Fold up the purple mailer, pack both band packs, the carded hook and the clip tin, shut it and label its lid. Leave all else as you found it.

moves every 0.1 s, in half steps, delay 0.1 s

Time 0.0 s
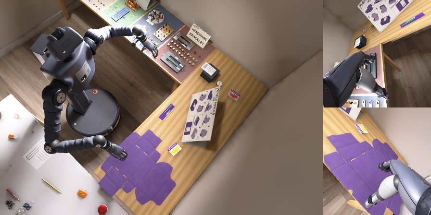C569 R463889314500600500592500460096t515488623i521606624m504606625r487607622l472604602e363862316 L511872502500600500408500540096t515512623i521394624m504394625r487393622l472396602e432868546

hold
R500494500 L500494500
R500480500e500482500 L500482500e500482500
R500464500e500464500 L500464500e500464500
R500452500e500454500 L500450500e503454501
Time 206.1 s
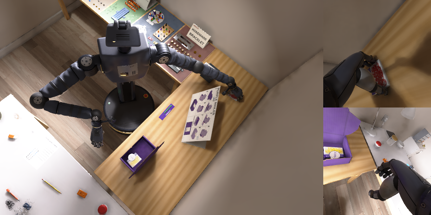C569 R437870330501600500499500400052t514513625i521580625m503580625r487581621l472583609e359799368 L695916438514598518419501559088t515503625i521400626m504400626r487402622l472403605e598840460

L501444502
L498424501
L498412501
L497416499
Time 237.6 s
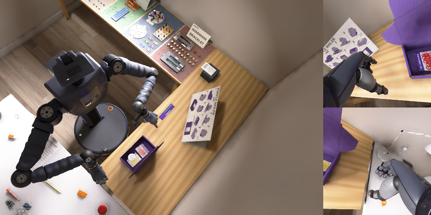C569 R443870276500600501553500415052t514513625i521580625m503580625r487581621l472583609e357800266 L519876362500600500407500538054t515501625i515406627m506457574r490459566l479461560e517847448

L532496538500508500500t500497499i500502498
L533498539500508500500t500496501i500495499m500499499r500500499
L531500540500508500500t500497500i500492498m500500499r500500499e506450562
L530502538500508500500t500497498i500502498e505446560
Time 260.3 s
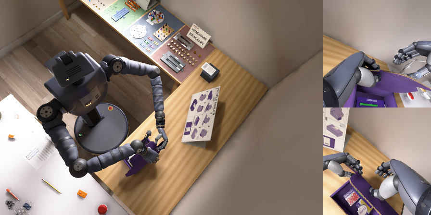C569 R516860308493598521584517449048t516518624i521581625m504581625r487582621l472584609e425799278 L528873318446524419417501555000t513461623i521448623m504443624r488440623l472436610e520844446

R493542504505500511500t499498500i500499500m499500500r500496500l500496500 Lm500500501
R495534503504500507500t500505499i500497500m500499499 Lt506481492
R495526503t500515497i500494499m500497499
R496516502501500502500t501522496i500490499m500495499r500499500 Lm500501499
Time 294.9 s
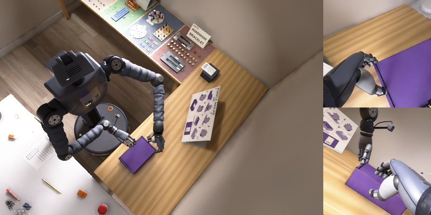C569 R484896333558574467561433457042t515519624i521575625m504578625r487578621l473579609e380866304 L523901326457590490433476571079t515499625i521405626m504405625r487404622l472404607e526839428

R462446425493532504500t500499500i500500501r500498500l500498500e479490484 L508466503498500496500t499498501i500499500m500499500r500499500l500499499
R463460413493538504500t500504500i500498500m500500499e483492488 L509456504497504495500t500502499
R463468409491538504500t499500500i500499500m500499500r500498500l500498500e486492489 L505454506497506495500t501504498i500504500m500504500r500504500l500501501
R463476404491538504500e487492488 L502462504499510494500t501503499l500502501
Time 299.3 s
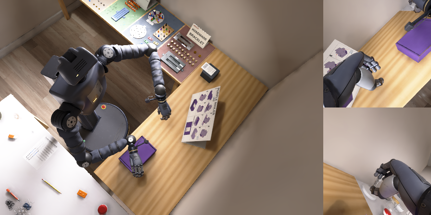C569 R507879283516563424530424443030t515524624i521569625m504569625r487570621l473572609e422863297 L536870382491599494444500583025t515473624i521433625m504433625r488433622l473430609e506824486

B500500581
B500500583
B500500585
B500500586
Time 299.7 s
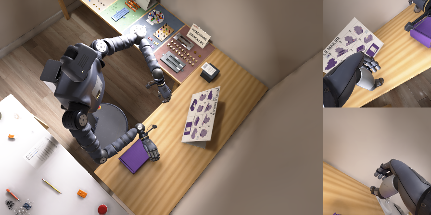C569 R532879311534563431543424452030t515524624i521569625m504569625r487570621l473572609e447863305 L536870414493599492426500567025t515473624i521433625m504433625r488433622l473430609e481824508

B500500586
B500500586
R498500501 B500500585
B500500583
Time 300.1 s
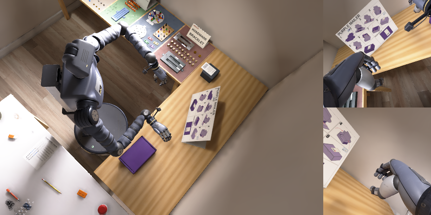C569 R550879347551563441554424465030t515524624i521569625m504569625r487570621l473572609e469863319 L528870447495599490411500546025t515473624i521433625m504433625r488433622l473430609e451824524

B500500581
R500500500 B500500578
B500500575
B500500571
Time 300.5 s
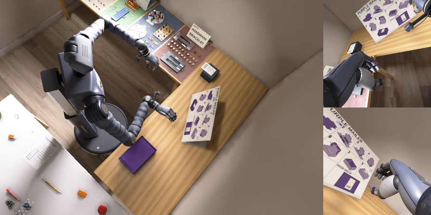C569 R559879383563563455561424478030t515524624i521569625m504569625r487570621l473572609e486863336 L513870475497599489403500523025t515473624i521433625m504433625r488433622l473430609e421824532

B500500567
B500500562
R501500497 B500500556
B500500551
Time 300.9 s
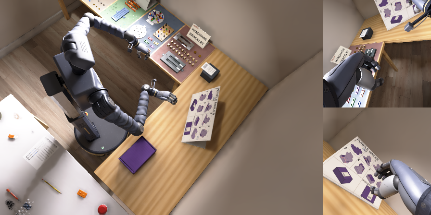C569 R559879413571563468564424491030t515524624i521569625m504569625r487570621l473572609e496863353 L496870495500599489400500504025t515473624i521433625m504433625r488433622l473430609e395824533

B500500545
R499500498 B500500538
L502500499 B500500531
R501500497 B500500524
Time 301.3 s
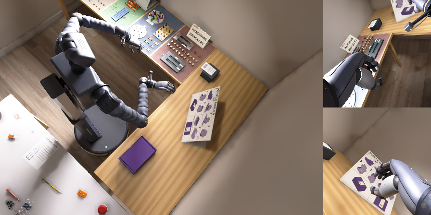C569 R556879433574563478565424499030t515524624i521569625m504569625r487570621l473572609e501863364 L483870506501599489400500491025t515473624i521433625m504433625r488433622l473430609e380824531

B500500518
R501500497 L501498497 B500500511
B501500504
L502500499 B507500500
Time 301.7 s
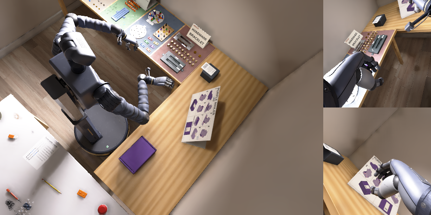C569 R554879440575563481565424502030t515524624i521569625m504569625r487570621l473572609e503863367 L478870509501599489401500486025t515473624i521433625m504433625r488433622l473430609e375824530

B518500501
L504502503 B530500502
B540500504
B549500505
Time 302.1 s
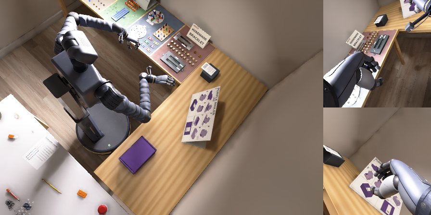C569 R560879446575563482565424502030t515524624i521569625m504569625r487570621l473572609e511863375 L484869515502599490401500486025t515473624i521433625m504433625r488433622l473430609e383824537

B557500506
B562500506
B566501507
B568501507
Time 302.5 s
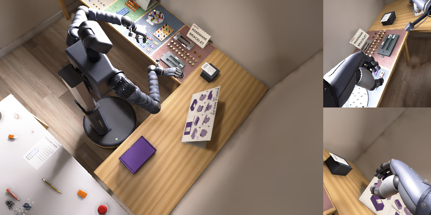C569 R578879466576563483565424503030t515524624i521569625m504569625r487570621l473572609e530863395 L500870534502599490401500484025t515473624i521433625m504433625r488433622l473430609e399824555

B567500505
B564500504
B560500506
R498498496 B554500506
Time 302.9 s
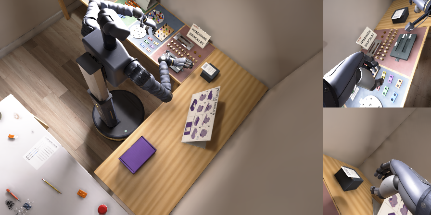C569 R597879489576563484565424504030t515524624i521569625m504569625r487570621l473572609e550863416 L519870555502599489402500483025t515473624i521433625m504433625r488433622l473430609e417824574

B546500504
B536500504
B526500503
B514500502
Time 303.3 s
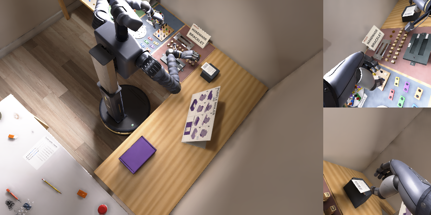C569 R610880504576563485565424505030t515524624i521569625m504569625r487570621l473572609e562863429 L531870570502599489402500482025t515473624i521433625m504433625r488433622l473430609e427824585

hold
hold
hold
hold
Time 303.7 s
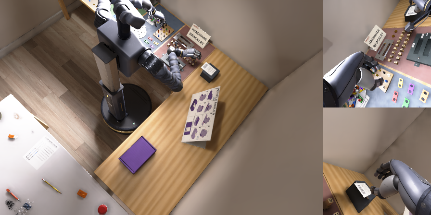C569 R610879505576563485564424505030t515524624i521569625m504569625r487570621l473572609e563863430 L531870571502599489402500481025t515473624i521433625m504433625r488433622l473430609e427824586

hold
hold
hold
hold
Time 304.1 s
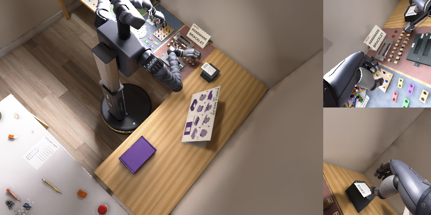C569 R611879505576563485565424505030t515524624i521569625m504569625r487570621l473572609e563863430 L531870571502599489402500481025t515473624i521433625m504433625r488433622l473430609e427824586

R506520508501510497500i500499500
R516542519499520494500i501500500e471518555
R519550524499524494500t500505500i500498500m500499500e465516569
R519550520499524494500t500499500i500501500m499500500r500499501l500499500
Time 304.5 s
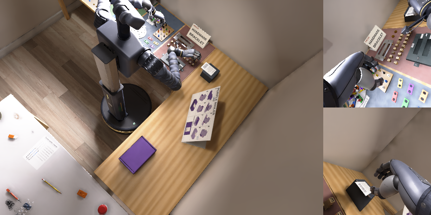C569 R613885507576561478563422500030t515524624i521569625m504569625r487570621l473572609e558866439 L531870571502599490402500481025t515473624i521433625m504433625r488433622l473430609e427824586

R522548513499524494500t500505499i500497499m500498499
R526548507499524494500t500499500i500499500m500499500r500499500
R532544502501524493500
R535540494499522494500i500502501m500501501
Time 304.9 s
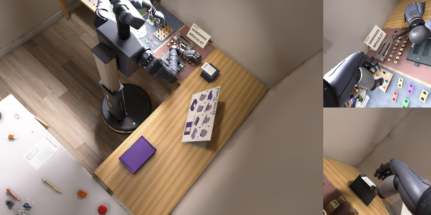C569 R618895509574557464558419489026t515527624i521567625m504568625r487569622l473571609e553864455 L531870571502599490402500481025t515473624i521433625m504433625r488433622l473430609e427824586

R538530481500516496500i500500501m500500501
R539520471499510498500i500499500m500499500l500499500
R541512466500506500500i500499500m500499500
R540506464t500502500i500497499m500498499r500497500l500497500
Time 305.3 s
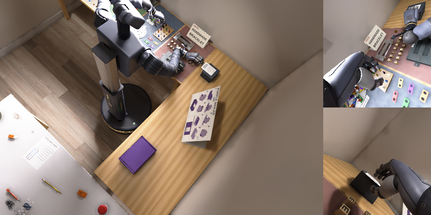C569 R626901505571555456553417483027t515526624i521567626m504568626r487568621l473570609e554862460 L531870571502599489402500481025t515473624i521433625m504433625r488433622l473430609e427824586

R529502474t500504499i500496499
R517500485t500502500i500498500m500498500r500498500
Rt500504499i500498500m500499500
R501500497t501509498i500496499m500497499
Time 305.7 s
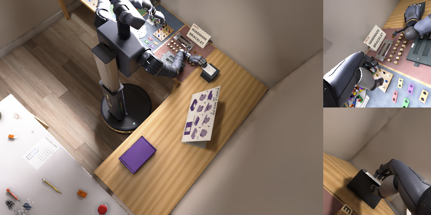C569 R631901500571555455553417483022t515529624i521565625m504566625r488566621l473568609e556862458 L531870571502599489402500481025t515473624i521433625m504433625r488433622l473430609e427824586

Rt500499501i500501500m501500500
Rt500497501i500501500m500500501r500497500l500497500
Rt500499500i500499500m500499500
Rt500501500i500499500m500498500r500498500
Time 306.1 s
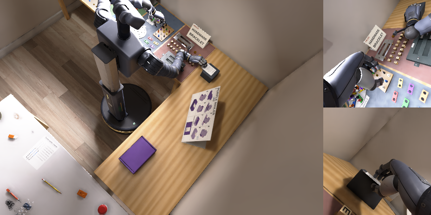C569 R631901500571555455553417483020t515530624i521564625m504565625r488565621l473566609e556862457 L531870571502599489402500481025t515473624i521433625m504433625r488433622l473430609e427824586

Rt500505499i500499500m500499499
Rt501510497i500496499m500498499
Rt500499501i500500501m500499501
Rt500499500i499500500m500499500r500497500l499498500
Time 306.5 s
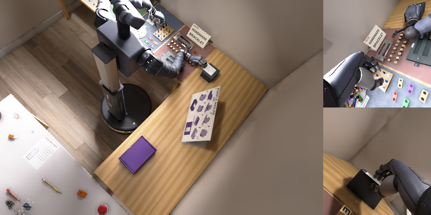C569 R631901500571555455553417483010t516537622i521561624m504563624r488563621l473565609e556862457 L531870571502599489402500481025t515473624i521433625m504433625r488433622l473430609e427824586

Rt499496502i500500501m500498501
Rt500502500i500498500m500499500l500498500
Rt500508498i500495499m500498499
Rt500501500i500499500m500499500
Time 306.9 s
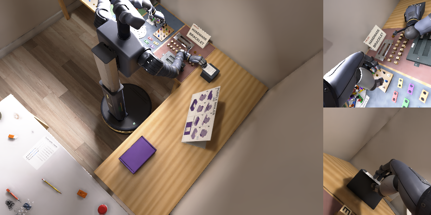C569 R631901500571555455553417483012t515534624i521560625m504561625r488560621l472563609e556862457 L531870571502599489402500481025t515473624i521433625m504433625r488433622l473430609e427824586

Rt500505499i500497499m500497499
Rt500495501i500501500m500501500r500495500l500495500
Rt500503499i500497499m500499499r500498500l500497500
Rt501509497i500494498m500498499r500495500l500495500
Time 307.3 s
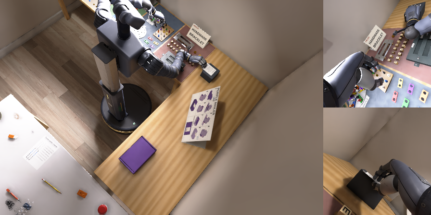C569 R631901500571555455553417483008t515537623i521559625m504560624r487558621l473560609e556862457 L531870571502599489402500481025t515473624i521433625m504433625r488433622l473430609e427824586

Rt501514496i500492498m500496499r500501500l500501500
Rr500498500l500498500
Rt501508498i499492498
Ri499490497m500498500r500497500l500497500
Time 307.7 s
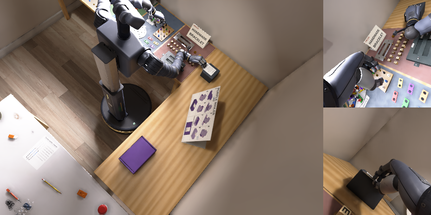C569 R631901500571555455553417483000t516543622i521558625m504557624r487556621l473559609e556862457 L531870571502599489402500481025t515473624i521433625m504433625r488433622l473430609e427824586

R502502499500500500500t501507497r500497500l500497500
Rt501509496i500489496m500498499
Rm500498499r500498500l500498500
hold
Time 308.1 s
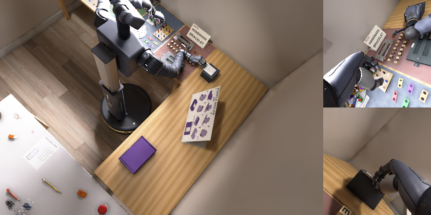C569 R631901500571554456553417483000t516542622i521557625m504556624r487553621l473555609e556862457 L531870571502599489402500481025t515473624i521433625m504433625r488433622l473430609e427824586

Rm500498500
R497502504t500509497
R489498510
R482496518
R475492526
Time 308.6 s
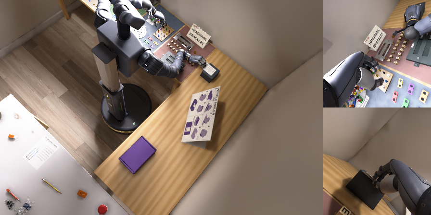C569 R631901500571554455553417482000t516543622i522557625m504556624r487552621l473554609e556862458 L532870570502599490402500481025t515473624i521433625m504433625r488433622l473430609e428824586

R465488533i499488496m500497499r500499500l500499500
R464486531t500509496m500496498
R463478530
R457464530i499492497m501496498
